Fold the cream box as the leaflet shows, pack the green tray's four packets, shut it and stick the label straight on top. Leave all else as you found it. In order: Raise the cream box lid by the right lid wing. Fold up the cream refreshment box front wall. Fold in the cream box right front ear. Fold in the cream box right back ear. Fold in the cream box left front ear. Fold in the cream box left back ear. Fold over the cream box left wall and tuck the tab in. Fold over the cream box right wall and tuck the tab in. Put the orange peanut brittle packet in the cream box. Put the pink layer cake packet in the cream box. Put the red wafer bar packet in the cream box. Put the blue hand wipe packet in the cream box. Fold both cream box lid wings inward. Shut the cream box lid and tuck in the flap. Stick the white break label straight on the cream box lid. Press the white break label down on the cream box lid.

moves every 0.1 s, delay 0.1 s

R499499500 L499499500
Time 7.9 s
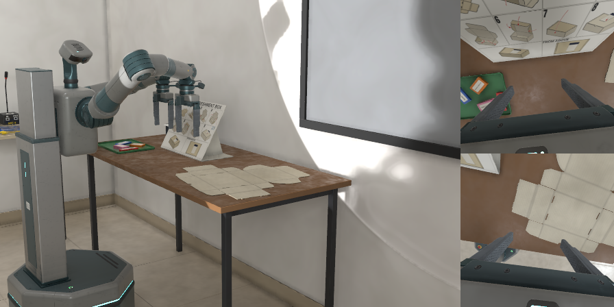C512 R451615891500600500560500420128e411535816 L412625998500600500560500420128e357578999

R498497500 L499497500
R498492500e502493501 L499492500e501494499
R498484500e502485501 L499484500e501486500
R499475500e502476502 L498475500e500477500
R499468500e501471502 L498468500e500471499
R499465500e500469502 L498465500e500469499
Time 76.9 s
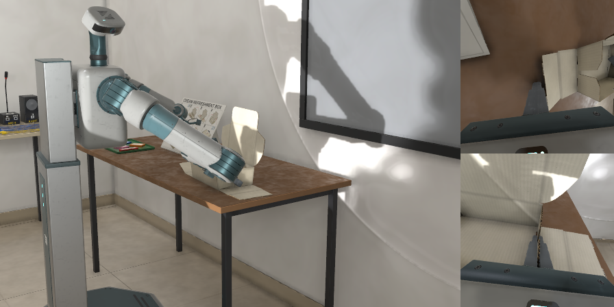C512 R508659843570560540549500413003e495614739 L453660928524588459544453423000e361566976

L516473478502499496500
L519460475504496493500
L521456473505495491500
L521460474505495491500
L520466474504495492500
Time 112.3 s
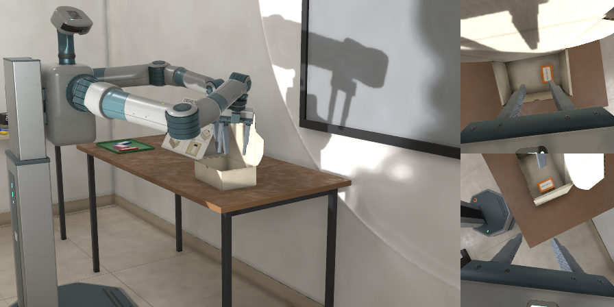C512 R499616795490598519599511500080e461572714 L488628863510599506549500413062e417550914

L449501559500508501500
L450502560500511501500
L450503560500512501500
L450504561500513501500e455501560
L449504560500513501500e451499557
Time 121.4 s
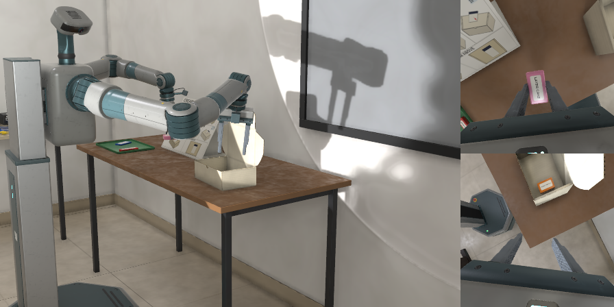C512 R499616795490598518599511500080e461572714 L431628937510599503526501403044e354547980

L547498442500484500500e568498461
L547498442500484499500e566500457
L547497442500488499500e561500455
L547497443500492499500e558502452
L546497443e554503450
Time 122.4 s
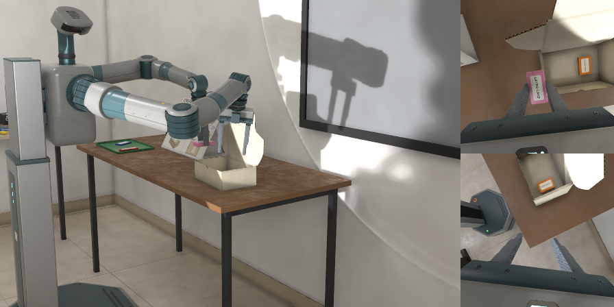C512 R499616795490598518599511500080e461572714 L470627891508600506549501413044e402546943

L539521454e532521444
L531540465e524531454
L520557481e517539468
L512565492e509543479
L505562500
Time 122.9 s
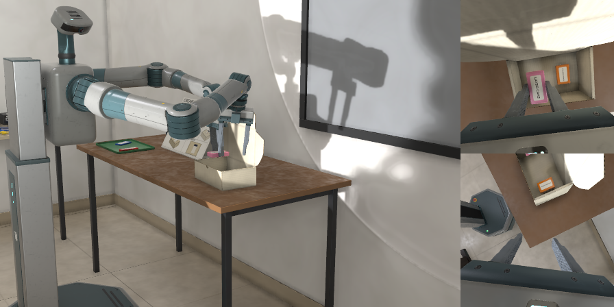C512 R499616795490598518599511500080e461572714 L486637873508600506549501413044e414554922

L501553501
L499540502
L498528501
L498517501
L498509501
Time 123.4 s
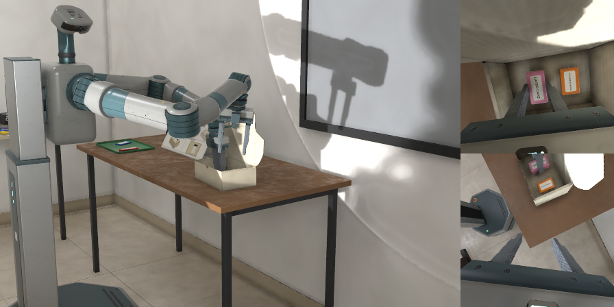C512 R499616795490598519599511500080e461571714 L487658873508599505549501413044e415568919

hold
hold
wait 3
L498500501
L498500502
hold
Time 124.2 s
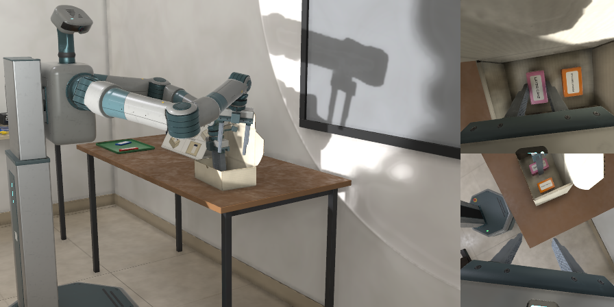C512 R499616795490598519599511500080e461571714 L487660873509599505549500413044e415569919

hold
hold
L498500501500500500513
hold
hold
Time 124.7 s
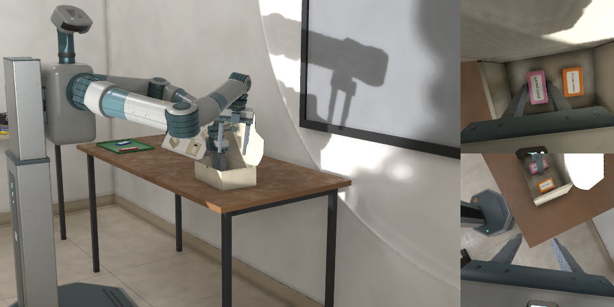C512 R499616795490598519599511500080e461571714 L487660873509599505549500413057e415569919

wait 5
L499498500
hold
hold
L498475500
L496452499e500471506
L495432499e500458508
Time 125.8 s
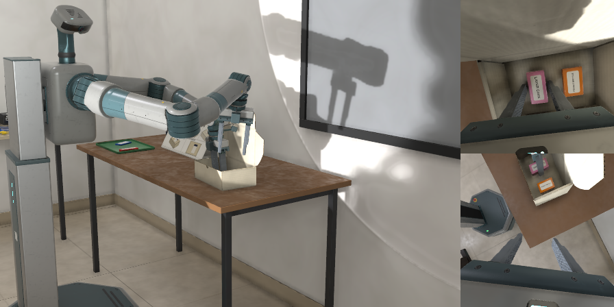C512 R499616795490598519599511500080e461571714 L487659873509599505549500413057e415569919

L492427500e497456509
L485431509e492458517
L476442521e484462529
L465461537500501500500
L458479548500503500500
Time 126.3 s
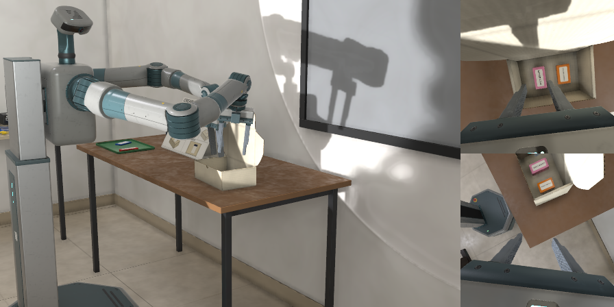C512 R499616795490598519599511500080e461572714 L483633875509599505549500413057e412551926

L453493555500507501500
L451499558500512501500e458497559
L450502558500515501500e454500558
L450503559500517501500e450501556
L450504558500517501500e447503553
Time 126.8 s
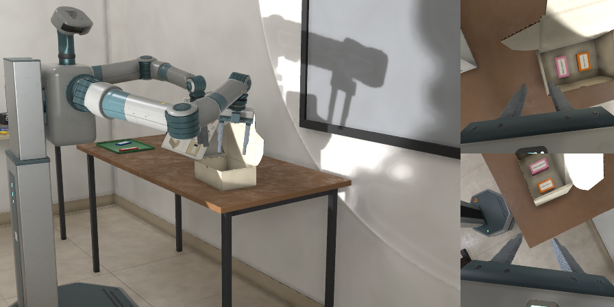C512 R499615795490598519599511500080e461572714 L466628896510599504539500408057e397546950

L450504558500517501503e446503548
L450503558500517501500e443503545
L450503558500517501508e440505542
L450502558500517501500e437505539
L451502558500517501508e436507535
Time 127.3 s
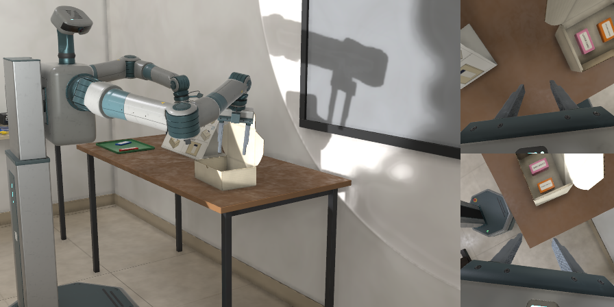C512 R499616795490598519599511500080e461572714 L446630919511599502516500401068e373547970

L451502558500517500500e434506531
L451503558500517500508e433507527
L450503558500517500500e434506522
L450503558500517501508e435507518
L451503558500516501500e436505514
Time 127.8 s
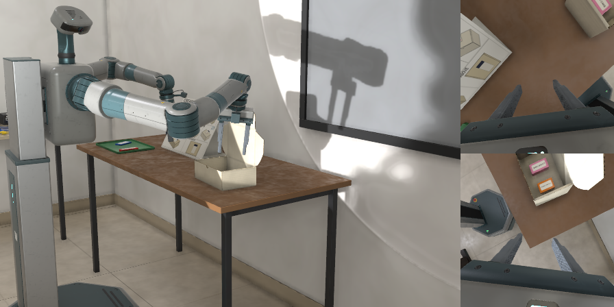C512 R499616795490598519599511500080e461572714 L427631943511599499492500400084e346549983

L451503558501516501508
L451502558501517500500
L451502557501517500508
L451502557500517500500
L451503557500517500508
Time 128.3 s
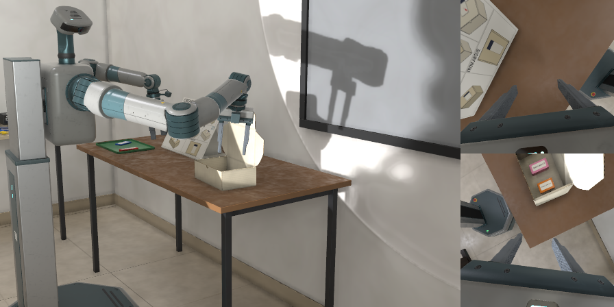C512 R499616795490598519599511500080e461572714 L408632966510599497469500405108e319552988

L451503558500517500500
L451503558501517500500e455504495
L451503558501517500500
L451502558501517500500
L452502557501517500500
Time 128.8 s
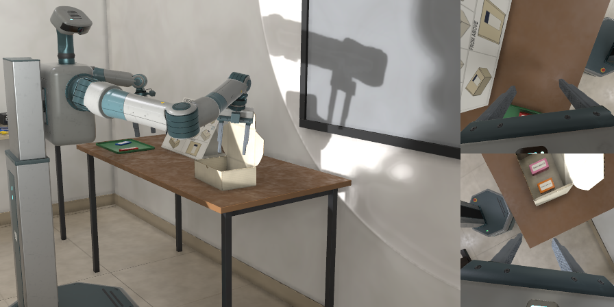C512 R499615795490598518599511500080e461572714 L388634990509599494447500415116e298555987

L451503557501517501503
L452504557501517501500
L453509555500517501500
L462525544500517500500
L472539532501516500500
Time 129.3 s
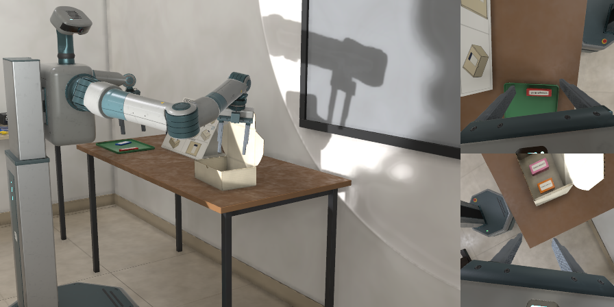C512 R499615795490598518599511500080e461572714 L370635999507599492429500430119e287558984

L484535517501512500500e504505502
L492522508e505502502
Le503499501
L499501500
hold
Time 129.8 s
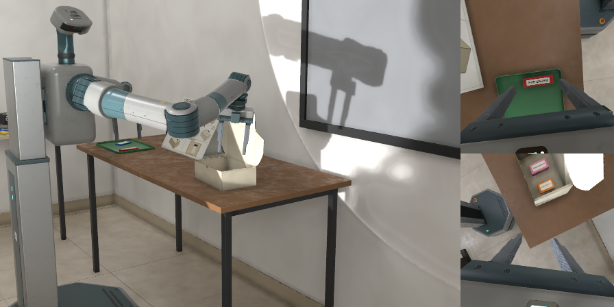C512 R499615795490598518599511500080e461572714 L362647999506599491419500441119e287559984

hold
L499517497500500500497
L499534495
L498540495
L499532497
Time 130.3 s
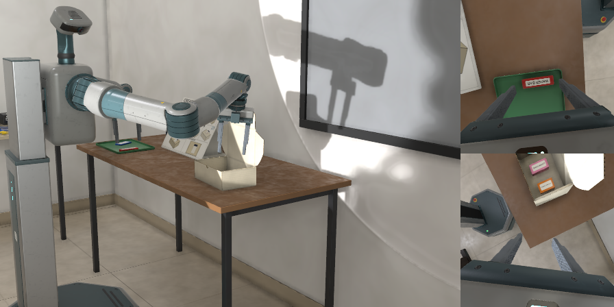C512 R499615795490598518599511500080e461572714 L362651999506599491419500441116e288560985

L499519499
L499509499
hold
hold
hold
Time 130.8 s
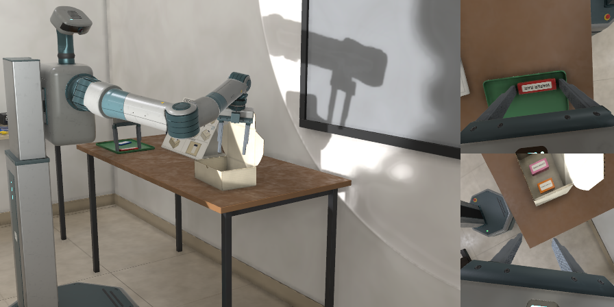C512 R499615795490598518599511500080e461572714 L362660999506599491419500441116e289562985

L500499500501500500469
hold
hold
hold
L499499499
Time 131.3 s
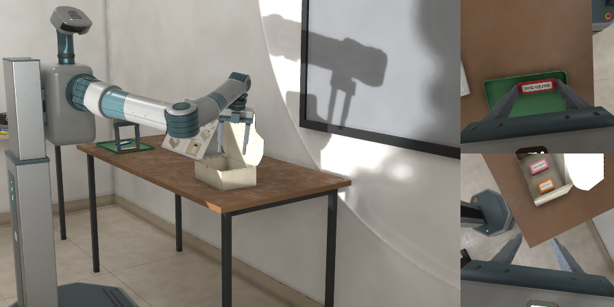C512 R499615795490598518599511500080e461572714 L362660999506599492419500441099e289562985

hold
hold
hold
hold
L500499498
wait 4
L499476499
L499452499
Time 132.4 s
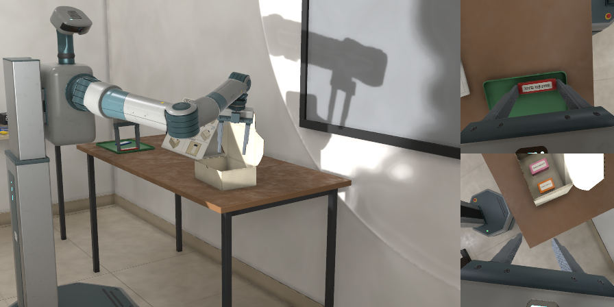C512 R499615795490598518599511500080e461572714 L362660999506599492419500442099e289562985

L501432498500497500500
L505428492499493500500
Re501502502 L515439480499488500500e498486499
L527454465499483500500
L538471453500481500500
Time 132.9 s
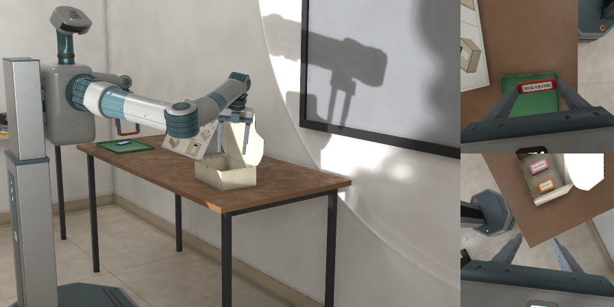C512 R499615795490598518599511500080e461572714 L365636999507599492424501435099e284558984

L544484446500479501500
L547492442500479500500
L548496441499479500500e533493507
L548497441499479499500
L548497441499479499500
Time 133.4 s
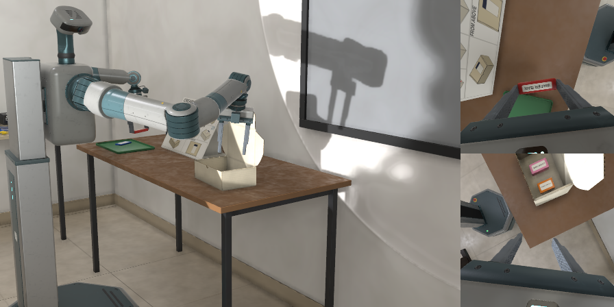C512 R499616795490598518599511500080e461572714 L383630995508600495446501416099e292556985

L547497441499479499500
L547497441499479500500e551493505
L547497441499478500500e557492503
L547498440499478500500e560491501
L548498441500478499500e563492498
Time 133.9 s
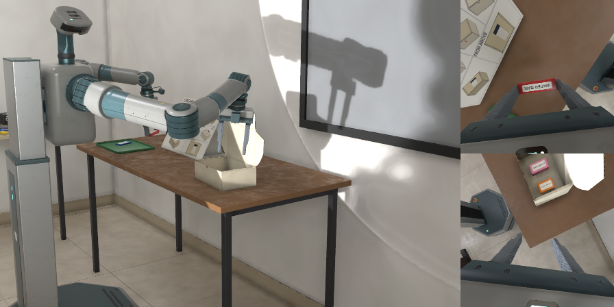C512 R499615795490598518599511500080e461573714 L402630972509600498473500404099e310552988

L548498441500479499500e567491494
L547497441500479499500
L547497441499479500500
L547496441499479500500
L547497441499479500500e574494477
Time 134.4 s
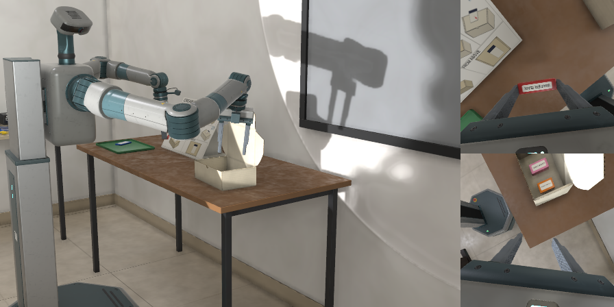C512 R499616795490598518599511500080e461573714 L422629948510600501503500400099e337549985

L547498441500479499500e574494472
L548497442500478499500e572494468
L547497442500478499500e570496464
L547497442500479499500e568498460
L547497442500481499500e565500457
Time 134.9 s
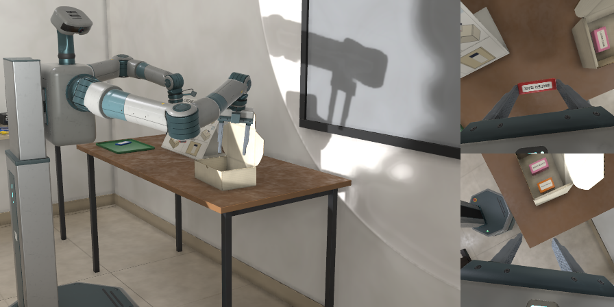C512 R499616795490598518599511500080e461573714 L442628925509600504533501406099e366546975

L547497442500484499500e562499453
L547497442500489499500
L547497442
L547497441
L547497442e548504443
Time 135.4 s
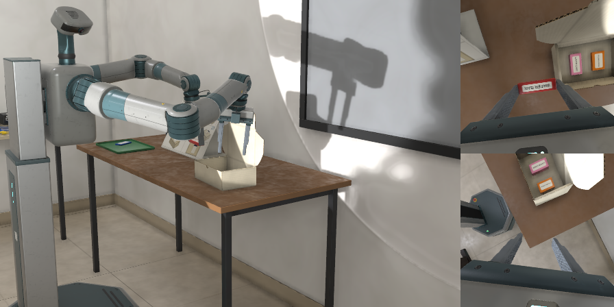C512 R499616795490598518599511500080e461573714 L461627902508600506549501413099e391546956

L547498442e545504440
L546500443
L544511447
L539525454
L529544470
